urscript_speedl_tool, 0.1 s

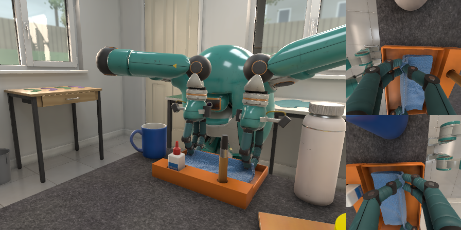R 62 234 634, -4 100 -6, 56 7 82, 0, tips 0 -10 144, 12 6 146, -12 4 146. L 194 233 541, -5 100 -7, -58 -9 -81, 0, tips 0 6 145, 12 -10 146, -12 -8 146. Base. Camera 273, 0 20 98, 100 -1 0

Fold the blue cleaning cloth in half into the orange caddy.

speedl(in_tool([0.002, 0.018, 0.000, 0.00, 0.00, 0.00]), a=5) # right
rq_move(255) # right
set_thumb([0.000, 0.000, 0.000]) # right
set_index([0.000, 0.000, 0.000]) # right
set_middle([0.000, 0.000, 0.000]) # right
speedl(in_tool([0.001, -0.011, 0.012, 0.01, -0.03, 0.07]), a=5) # left
rq_move(255) # left
set_thumb([0.000, 0.000, 0.000]) # left
set_index([0.000, 0.000, 0.000]) # left
set_middle([0.000, 0.000, 0.000]) # left
set_base([0.000, 0.000, 0.00])
